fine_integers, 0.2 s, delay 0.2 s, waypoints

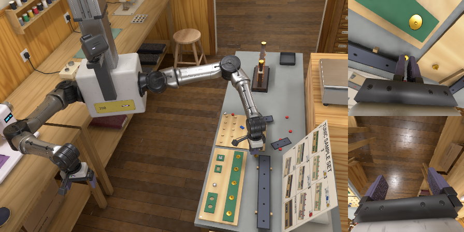R 576 -71 237, 0 0 -100, 0 -100 0, 94. L 319 680 49, 0 0 -100, -100 -7 0, 10. Base. Camera 1348 426 1243, -74 -8 -66, 1 99 -12
57569,-7135,23670,31416,-6,5,9400,31876,68024,4863,22987,-21385,65,1003,0,0,0

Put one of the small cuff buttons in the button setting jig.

57571,-7134,23672,31416,-6,5,9400,31876,68022,4463,23017,-21362,56,1003,-49,19,-2
